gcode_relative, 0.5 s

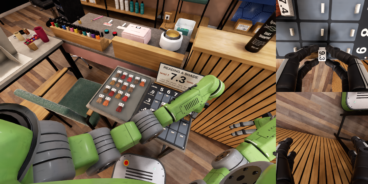R 357 -505 75, 0 0 -100, 0 100 0, 126, tips 18 -74 147, 18 74 147, -18 74 147, -18 -74 147. L 438 -230 41, 0 -1 -100, 97 -26 0, 13, tips 19 15 146, 18 -15 147, -18 -14 147, -18 15 146. Base. Head 10 56. Camera 102 10 685, 54 10 -83, 18 -98 0

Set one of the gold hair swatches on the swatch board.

T2 G91 G1 X-0.9 Y0.4 Z-11.4 A-0.6 B0.4 C-0.5 S0.0
